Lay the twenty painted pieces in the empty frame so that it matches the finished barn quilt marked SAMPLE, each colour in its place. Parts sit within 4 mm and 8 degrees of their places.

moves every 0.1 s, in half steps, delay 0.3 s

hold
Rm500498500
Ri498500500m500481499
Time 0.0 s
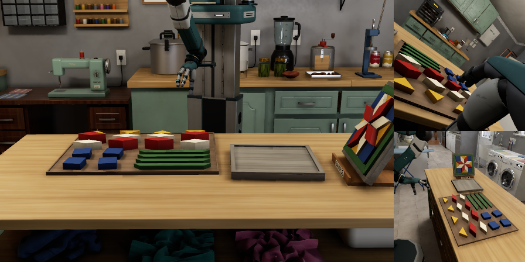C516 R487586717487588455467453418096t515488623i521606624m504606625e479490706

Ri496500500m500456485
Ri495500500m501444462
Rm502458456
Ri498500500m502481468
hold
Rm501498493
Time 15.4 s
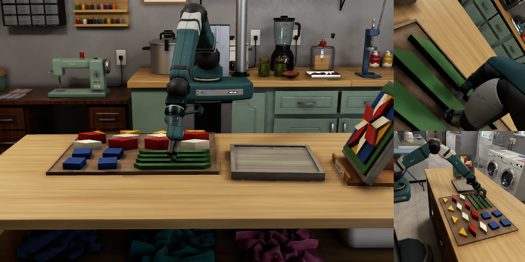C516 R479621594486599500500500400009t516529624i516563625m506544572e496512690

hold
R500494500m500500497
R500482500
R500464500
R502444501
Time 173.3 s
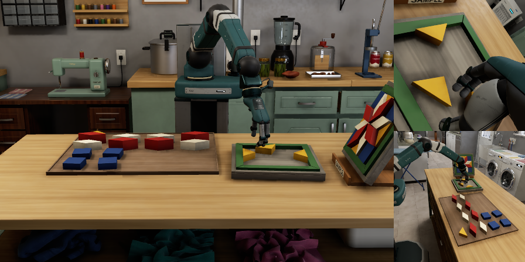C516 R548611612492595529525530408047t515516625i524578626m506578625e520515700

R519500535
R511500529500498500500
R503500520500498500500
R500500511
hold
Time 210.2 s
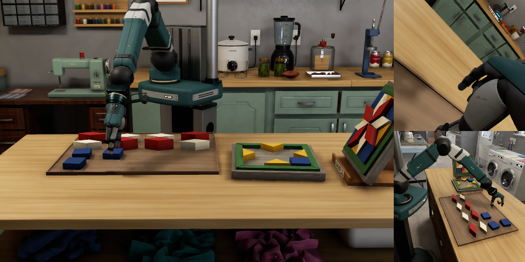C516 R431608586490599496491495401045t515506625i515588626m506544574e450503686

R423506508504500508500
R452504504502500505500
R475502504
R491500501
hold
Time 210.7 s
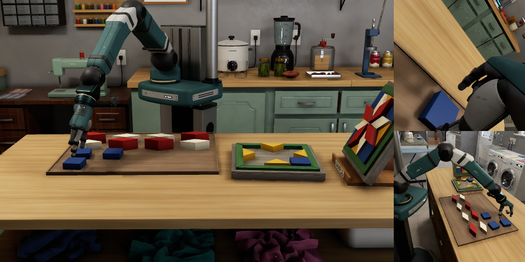C516 R403610588480598502491500400045t515506625i515588626m506544574e438509685

hold
R499512502
R497524501
R498532499
R498536499500500500500
R500528500
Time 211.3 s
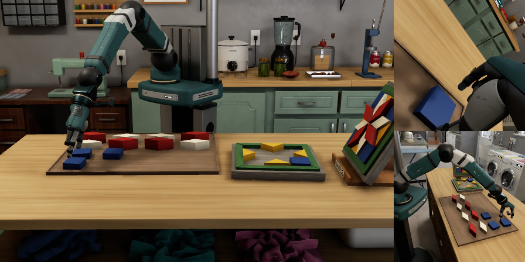C516 R402611588479598502491500400045t515506625i515588626m506544574e438509685

R499516502
hold
R500502500
hold
hold
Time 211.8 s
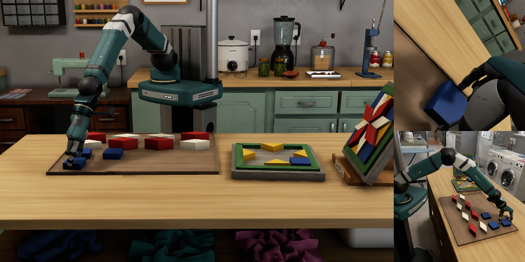C516 R402618589479598502491500400045t515506625i515588626m506544574e437513683

Rt500504500i500496500
hold
Ri500496500
Rt500503500i500496500
Rt500503500i500496500
Rt500503500i500496500
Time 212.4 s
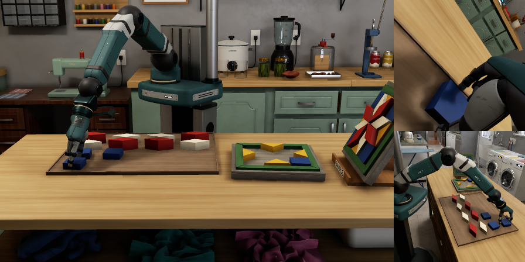C516 R402619588479598502491500400040t515509625i515584626m506544574e437514683

Rt500503500i500496500
Rt500499500i500499500
Rt500502500i500497500m500500498
Rm500500497
Rt500504500m500500497
Ri500497500m500500497
hold
R500500500500502500500
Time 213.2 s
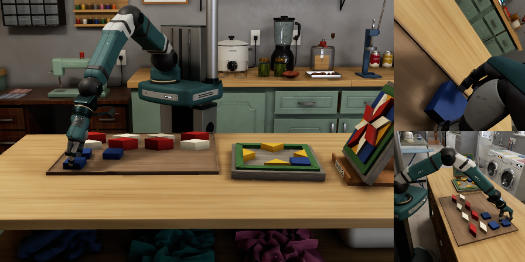C516 R402619588479598502491500400036t515511625i515580626m506544571e437514683

R498498499498510493500
R496498501497520486500
R495500502492538474500
R493500502488554464500
R492500504481562459500
R492500505475566457500
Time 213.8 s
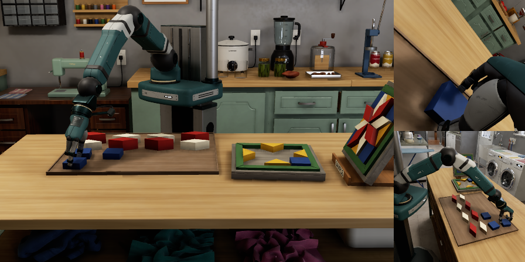C516 R402619588485599502483499401036t515511625i515580626m506544570e436514683

R495502509468566459500
R494504511463562461500
R496504511460554464500
R497504509462542471500
R498504506473526482500
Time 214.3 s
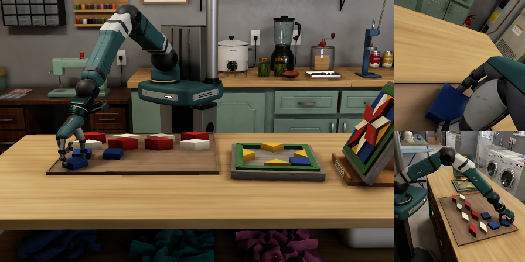C516 R401619589519596481432499426035t515511625i515580626m506544570e435512684

R499502504486514491500
R500496500498502499500
R501490498507494505500
R503476497512490507500
R507462498514488507500
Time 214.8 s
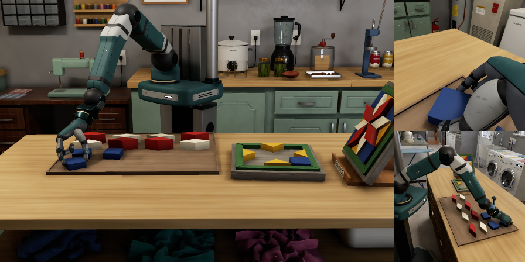C516 R401619589528580447412500453035t515511625i515580626m506544570e434511685

R528452504511486506500
R556450510505486504500
R588460515502486501500
R615474516500482500500
R627488519500480500500
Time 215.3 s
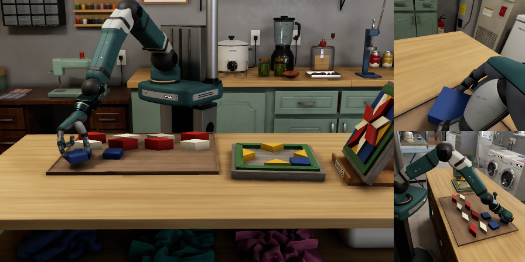C516 R405610590528586458417500444035t515511625i515580626m506544570e438504690

R633498521501478498500
R634500519501478498500
R635500520500476500500
R637500520500476500500
R637500520501476498500
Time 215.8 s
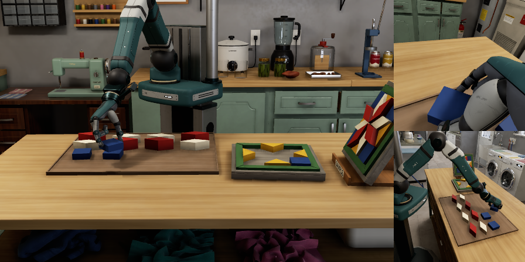C516 R437605596534587464428500431035t515511625i515580626m506544569e451495694

R636500518501476498500
R638500518501474498500
R637500520500474500500
R637500520500474500500
R637500520501474498500
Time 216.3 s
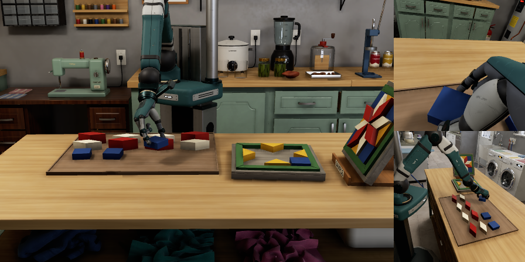C516 R468605601541586471443500418035t515511625i515580626m506544569e462492696

R637500520501474498500
R637502522500474500500
R639500523500474500500
R635500521501476498500
R629500519501478498500
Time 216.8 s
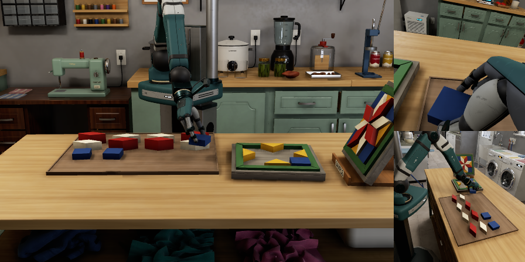C516 R507605608547587483467500406035t515511625i515580626m506544569e477493698

R608506518500480500500
R584510514500484500500
R552512508
R526512505501496498500
R509508503
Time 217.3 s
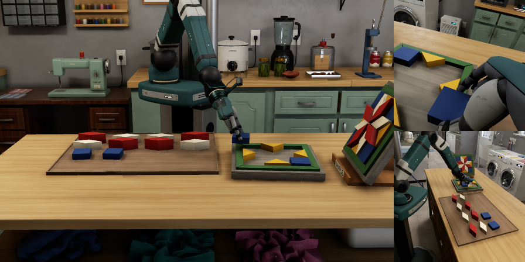C516 R539606613549587494487500401035t515511625i515580626m506544569e489497698

hold
hold
hold
R502500501499500497500
R502500501497500497500
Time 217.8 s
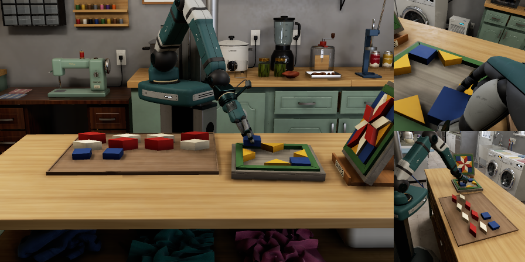C516 R544609614550587495490500401035t515511625i515580626m506544569e491498697

R500504500497500497500
R500510500
R500520500
R500524500
R497522501
R497516503
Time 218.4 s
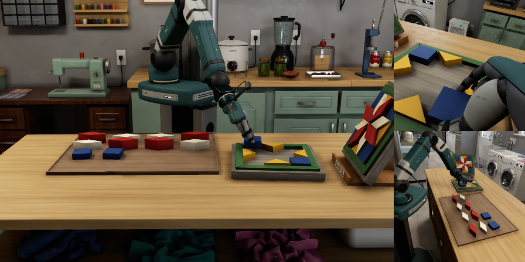C516 R545610614551586494489499401035t515511625i515580626m506544569e491499696

R494508504
R494504506
R496502505500500500500
hold
hold
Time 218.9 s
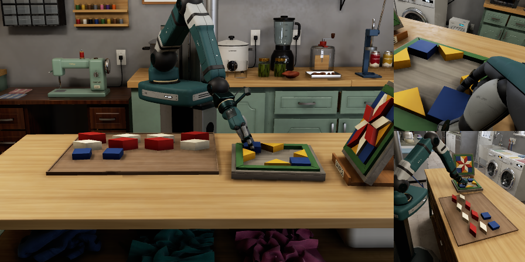C516 R544614615551586493489499401035t516512625i515581626m506544569e492501694

R497502501t499500500i500498500
R497504501t500499500i500499500
Rt500498500i500502500
R499500502t499495500i500504500
R500494500t499493500i500505500m500500501
R498486499t498492500m500500503
R498478499t499496500m500500504
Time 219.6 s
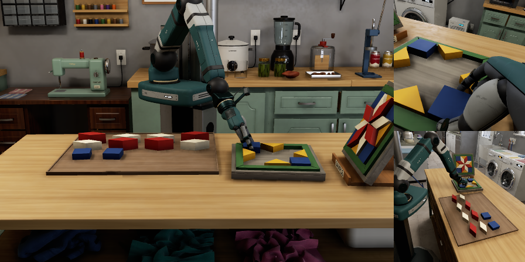C516 R544615615551586493489499401035t517513625i515583626m506544569e492501694

R500476500
R500480500m500500502
R500484500
hold
hold
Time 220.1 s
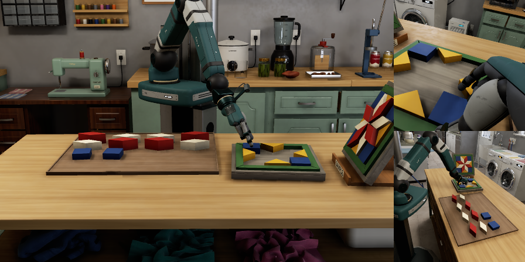C516 R544611615551586493489499401045t516505625i515588626m506544573e491499696

R500500500
hold
R496500501
R483500500499500502500
R462498499498500506500
R430498500497500514500
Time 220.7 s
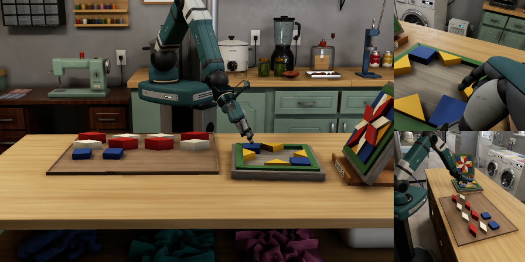C516 R544609615551586493489499401045t516505625i515588626m506543574e491498697

R400498500498498518500
R382498497496500522500
R375498497497500525500
R373498498499500525500
R371498498500500523500
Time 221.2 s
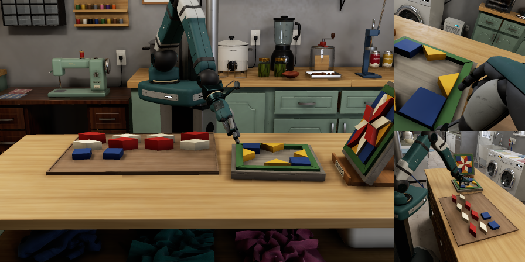C516 R529609615543590492489496401045t516505625i515588626m506543574e485495698

R370498495500502523500
R369500497502502524500
R367500496504502525500
R367498496504502523500
R367500496504502523500
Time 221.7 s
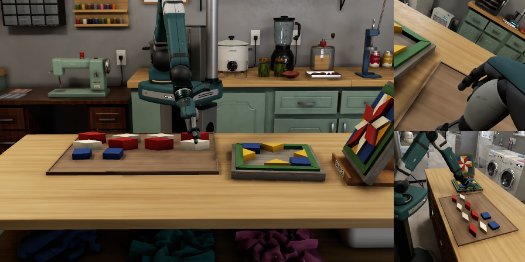C516 R491608614521597490491492401045t516505625i515588626m506543574e470490700

R367500496506500524500
R367500496507500522500
R372502496508500520500
R380504497508500518500
R394506498507500515500
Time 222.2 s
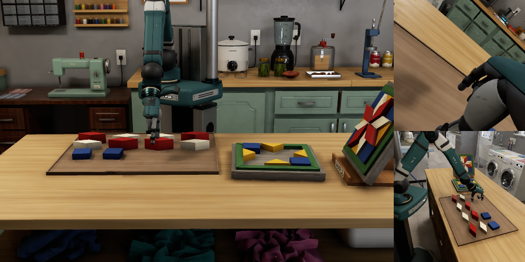C516 R456608613500600494492494401045t516505625i515588626m506543574e458489700

R424506498505498510500
R451504499504498508500
R476502502
hold
R496500501
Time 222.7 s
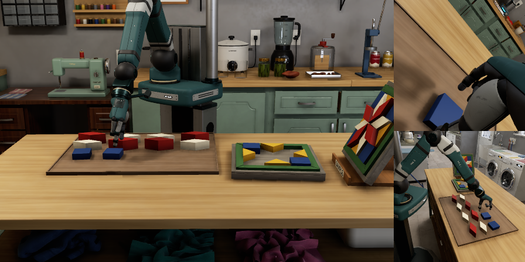C516 R431610612487599501493500400045t516505625i515588626m506543574e449492698

hold
hold
hold
R500510500
R500522500
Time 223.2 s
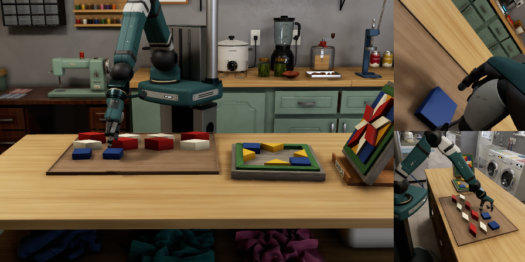C516 R428610612486599501493500400045t516505625i515588626m506543574e449492698

R500532500
R498536499498502499500
R500528500
R500516500500500500500
hold
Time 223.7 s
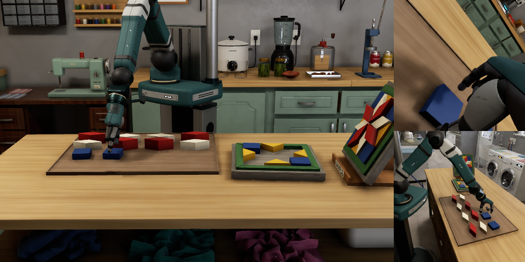C516 R428616612486599501492500400045t516505625i515588626m506543574e448495695

R500502500
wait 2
Rt499503500i500498500
hold
Ri500497500
Rt500503500
Ri500497500
hold
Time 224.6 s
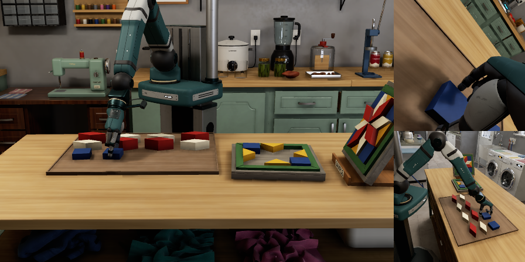C516 R428619612486599501492500400042t515507625i515586626m506543574e448497693

Rt500502500i500497500
Rt500502500i500497500
Rt500503500i500497500
Rt500503500i500496500
Ri500500499
Ri500497499m500500499
Rm500500498
Ri501496500m500500497
Rm500500497
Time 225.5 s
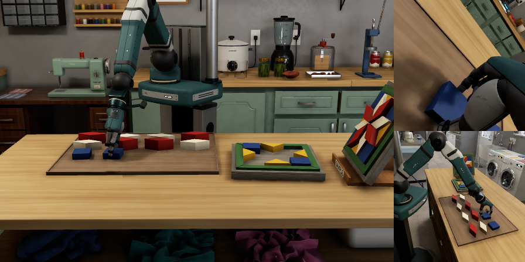C516 R428619612486599501492500400036t515511625i515581625m506543574e448497693

Ri500496500m500500497
Rt501503499
R500500500501502498500
R497500501498510493500
R496498501497522486500
R495498502493540472500
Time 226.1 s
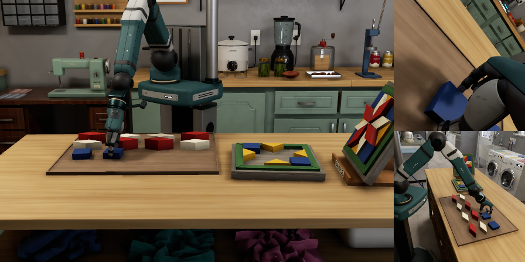C516 R428619612486599501492500400036t515511624i515580625m506544569e448497693

R493500502487556461500
R492502505480564456500
R491502507473566456500
R493502508470560459500
R495502509471550464500
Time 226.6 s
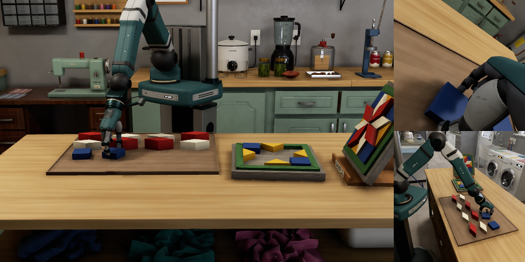C516 R428619612510599494458499409036t515511624i515580625m506544569e446497694

R497502508477534475500
R499502504486518486500
R499498502497504497500
R500492500505494504500
R501480498509488510500t499503500i501497500
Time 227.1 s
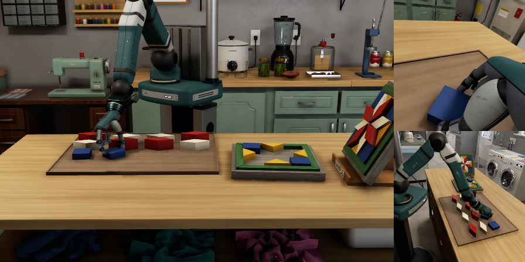C516 R428619613531587462423500437036t515511624i515580625m506544569e445497694

R506466496513484511500
R525454490510482508500
R551448482505482504500
R584456473501480503500
R610472466500476500500
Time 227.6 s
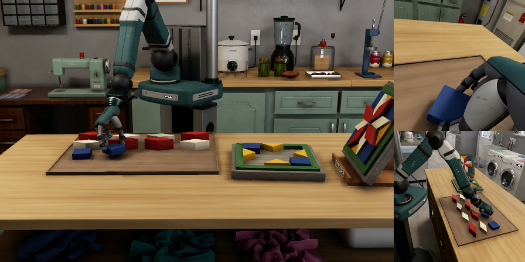C516 R429613612529591470428500431036t514511624i515580625m506544569e446494696

R627488461500474500500
R631496461501474498500
R636500460501474498500
R638500461499474497500
R638500461498476499500
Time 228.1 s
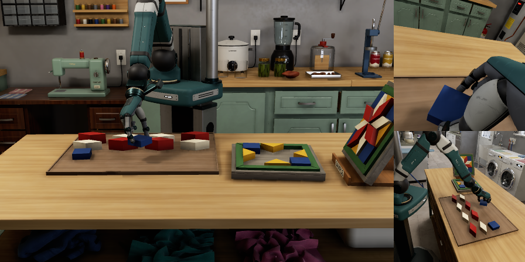C516 R458605604533592479446500416036t514511624i516580625m506544569e458491698

R636500460501476498500
R636500460501478498500
R638500461498478499500t502503500i500497500
R638500461498478499500
R635500462498480499500
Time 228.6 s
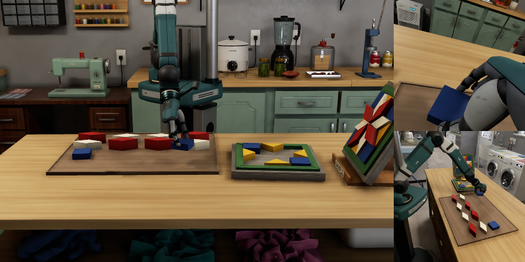C516 R494605593538592487466501406036t514511624i516580625m506544569e471497691

R633500463499482497500
R626500465499484497500
R609504469498486499500
R585510476498488499500t499504500
R552514485
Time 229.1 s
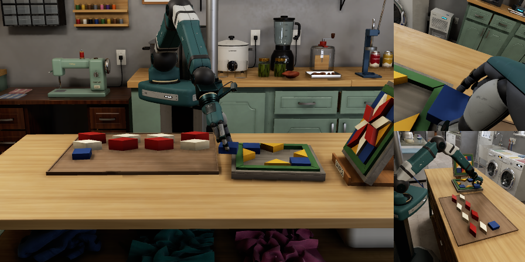C516 R526605584539592494483501401036t516511624i515580625m506544569e483506686

R525514494
R509508499
R502502501500500500500
hold
hold
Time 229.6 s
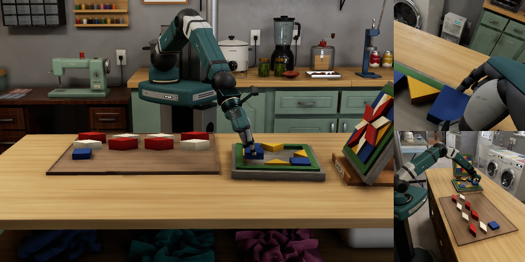C516 R542608580540592496490500400035t515511624i515580625m506544569e491517682

R500502500
hold
R498508499
R498514499
R500520500
R500522500
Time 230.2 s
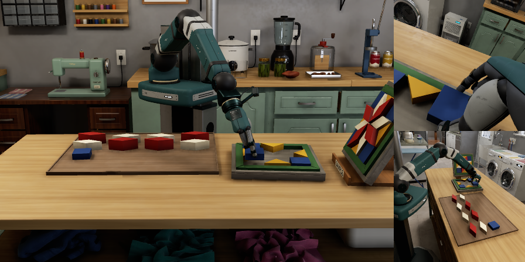C516 R542609580540592496490500400035t515511624i515580625m506544569e491517681

R496518499
R495512496500502500500
R495506496
R495502496
hold
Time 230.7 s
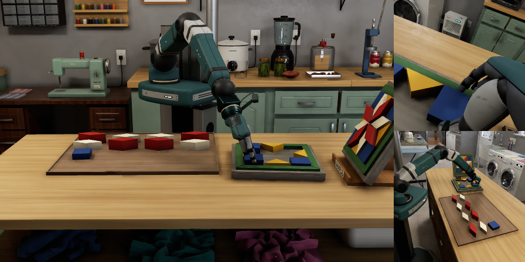C516 R542614580540592496490500401035t515511624i515580625m506544569e492520680

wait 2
Rt501502500i500498500
Rt500499500i500499500
Rt500498500i500502500
R500498500t500496500i500505500
R500492500t500494500i500508500m500500501
R500486500t500496500m500500503
R499480502t500498500m500500504
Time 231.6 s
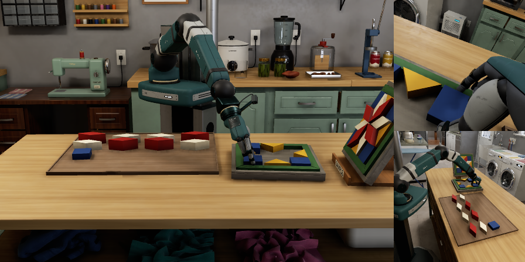C516 R541615579540592496489500401037t515510624i515580625m506544569e491521679

R499476502i500501500
R500480500m500500502
R500484500
Rm500500501
R500496500
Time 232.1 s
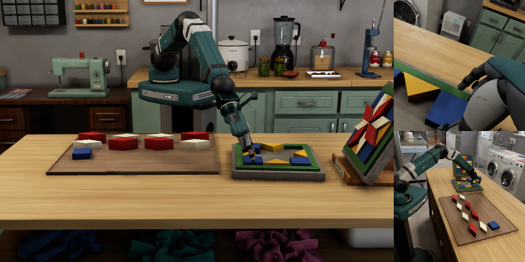C516 R541610579540592496489500401045t515505624i515588625m506543573e491518681

hold
hold
R500490500
R500480500
R499476502
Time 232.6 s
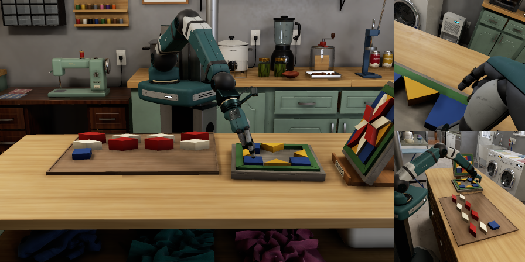C516 R541608579540592496489500401045t515505624i515588625m506543574e491518681

R499478502
R500486500
hold
hold
B499500499
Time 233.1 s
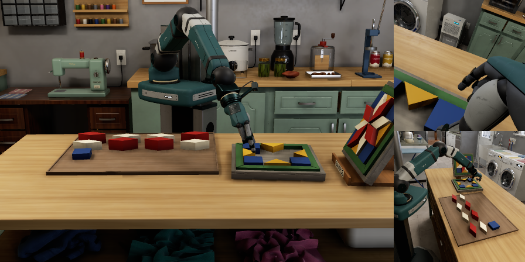C516 R541603579540592496489500401045t515505624i515588625m506543574e490515682

B491500491
B478500477
R499498502 B463501461
B451502448
R497498501 B446503443
B446503443
